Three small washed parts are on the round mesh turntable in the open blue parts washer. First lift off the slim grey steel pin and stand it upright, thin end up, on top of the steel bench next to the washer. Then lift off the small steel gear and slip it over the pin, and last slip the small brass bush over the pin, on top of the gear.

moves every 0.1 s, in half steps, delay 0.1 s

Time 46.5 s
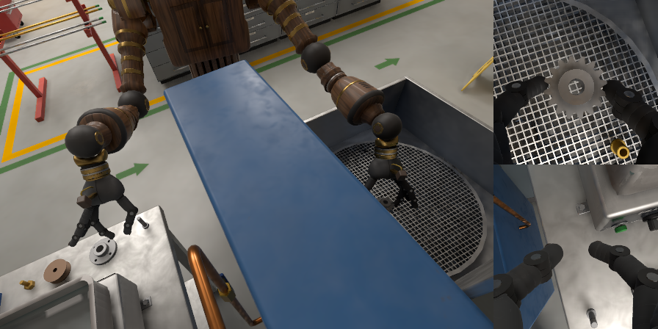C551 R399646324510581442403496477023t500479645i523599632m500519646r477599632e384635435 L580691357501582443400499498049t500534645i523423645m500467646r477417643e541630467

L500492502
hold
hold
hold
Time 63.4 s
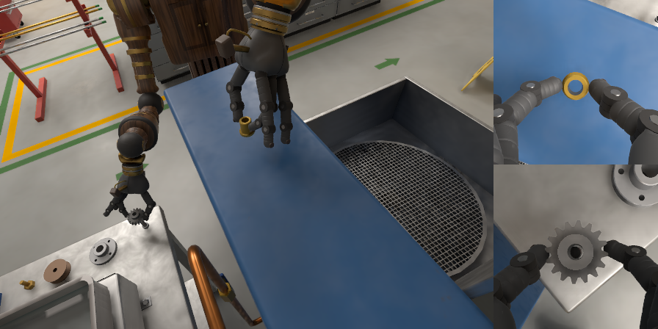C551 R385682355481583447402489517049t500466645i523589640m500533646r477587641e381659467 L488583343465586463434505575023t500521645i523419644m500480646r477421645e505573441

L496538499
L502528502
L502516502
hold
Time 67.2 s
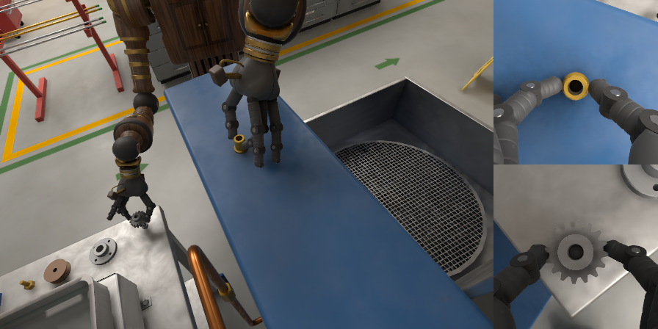C551 R384688356490584446402500517049t500466645i523589640m500533646r477587641e375660469 L485592343465586464435505576023t500521645i523419644m500480646r477421645e503580440

R500524502
R500524500
R500524500
R502520502
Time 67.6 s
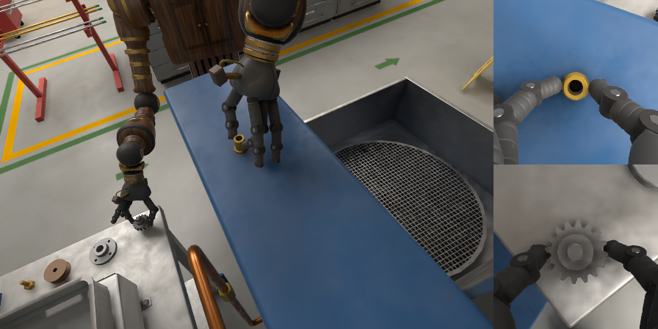C551 R384694355490584446402500517049t500466645i523589640m500533646r477587641e376661470 L485592343465586464435505576023t500521645i523419644m500480646r477421645e503580440

R502514502
R500506500498500500500
hold
hold
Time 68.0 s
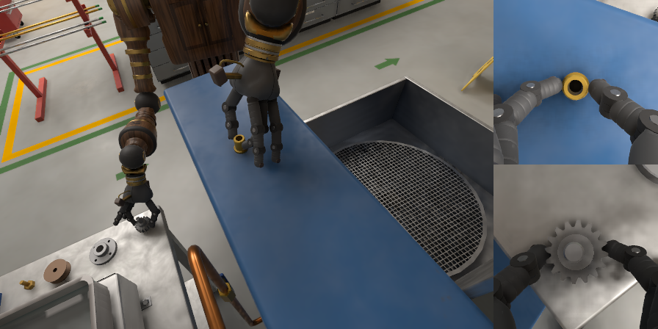C551 R384696355490583446402500517049t500466645i523589640m500533646r477587641e376661471 L485592343465586464435505576023t500521645i523419644m500480646r477421645e503580440

hold
Rt500508498m500489498 Lt500493498i500501500m500510497
Rt500503500m500496500 Lt500498499m500503499
Rt500499500m500501500r500501500 Lt500501500i500499500m500499500
Rt500498500m500502500 Lt500502500i500499500m500498500
Rt500496500m500503500 Lt500503500m500497500
Rt500495500m500504500 Lt500505500m500496500
Rt500494500i500507495m500504500r500507495 Lt500506500i500490494m500496500r500488494
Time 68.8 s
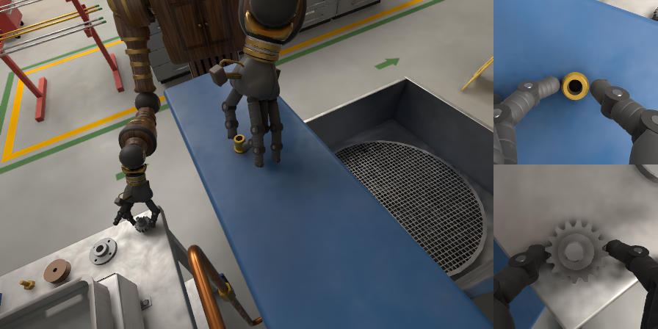C551 R384696356490583446402500517054t500464645i523589640m500536647r477587641e376661471 L485592343465586464435505576028t500523645i523418644m500477646r477421645e503580440

Rt500496500i500506495r500511492 Lt500504500i500488493r500483490
Ri500506496m500501500r500511492 Li500488492r500484489
Ri500507495r500509493 Lt500501500i500491493r500490493
R500496502i500508493 L502496502i500495496r500494495
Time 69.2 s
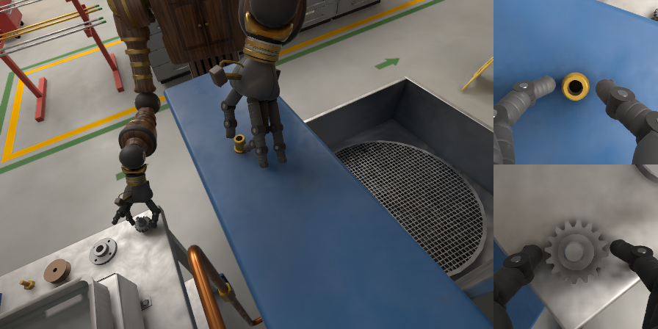C551 R384696356490583446402500517062t500460645i523594637m500539647r477597634e376661471 L485592343465586464435505576036t500528645i523407637m500474646r477407637e503580440

R500482502500496500500r500503497 L505484505500498500500i500494495
R500462500500492500500 L512468511498494502500r500494495
R498434500500486500500 L528454523495490503500i500495496
R500412502498482500500t500504500i500505496m500496500 L548452533495486505500i500496497
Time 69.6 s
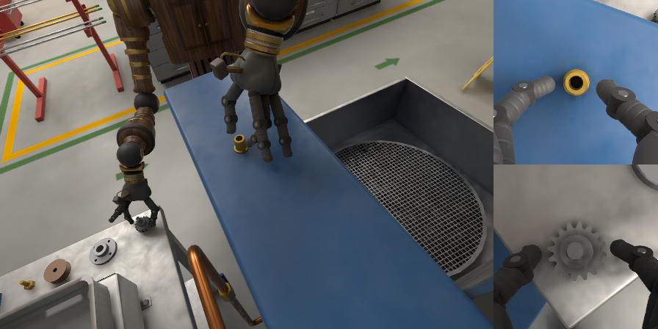C551 R384692355492583445401500514062t500459645i523598634m500539647r477600631e375661470 L486588343465586462433505574037t500528645i523405636m500473646r477401632e503580440

R506400499498480502500t500507500m500493500 L569472538493484505500i500496497r500499499
R515398495498478502500t500504500i500504496 L587498540493484505500i500496496
R527400488500478500500i500503497m500497500 L595508540495486505500i500496496
R539404482500478500500t500505500m500495500 L595510540495486505500r500498498
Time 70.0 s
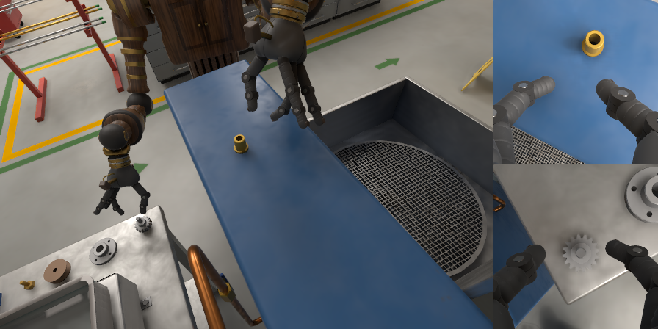C551 R386669355501582443400499497052t500464645i523600632m500533647r477599633e370656462 L503582353468582453424507564037t500528645i523402633m500473646r477399631e515594443

R546408480498478500500 L593510540493484505500i500498498r500498498
R546410480498478502500t500505500 L591508541493484505500
R546408480498478502500i500503497m500496499 L591508543495486505500
R548410478498478500500t500506499i500501499m500490498r500502498 L591508541495486505500i500498498
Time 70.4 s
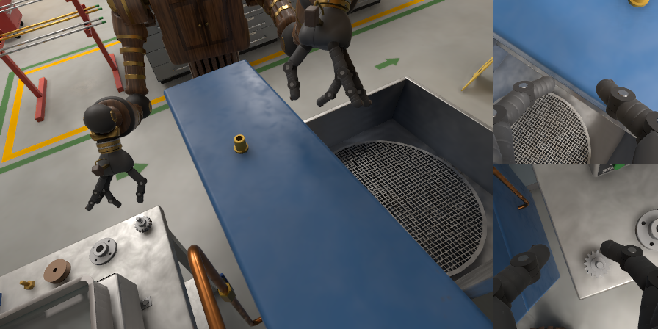C551 R395651351509582443402499482045t500467645i523599632m500530647r477599633e375651454 L522584360470578445417507556037t500528645i523403634m500473646r477399631e525603447

R548410478498478500500t500501500i500503498m500499500r500503498 L592508539493484505500
R548410478498478500500i500503498m500502501 L592508539493484503500i500497497r500497497
R548410478498480500500t500499500i500504496r500504496 L586508538495486503500
R548408478498480502500 L576506536495488505500i500495496
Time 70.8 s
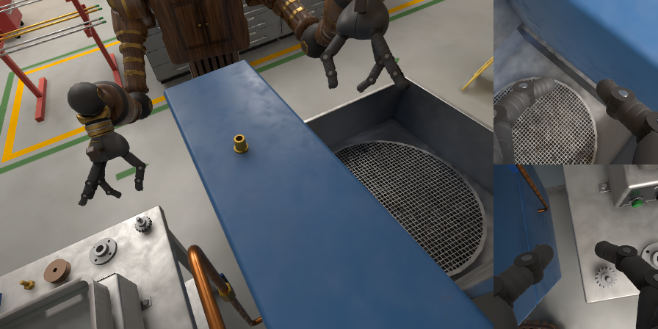C551 R406630346519581445406498466038t500470645i523600631m500526646r477600632e383640441 L542586369475575438411507545037t500528645i523405636m500473646r477399631e541610456

R546408478498478502500i500503497 L557504527495490503500
R548410480498478500500i500503498 L537502517498494502500
R546410478498478500500 L517502508i500496496
R546412478498478500500i500503497 Li500496496
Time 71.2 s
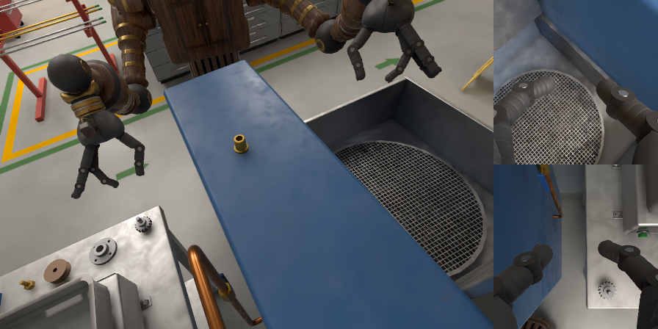C551 R418610341527580447413497451041t500470645i523600631m500528647r477602629e391625430 L556587375478572434408506538037t500528645i523401633m500473646r477399631e552612464

R550412479498478500500
R557416482498478502500i500501499
R568424489498478502500
R579434496498476500500
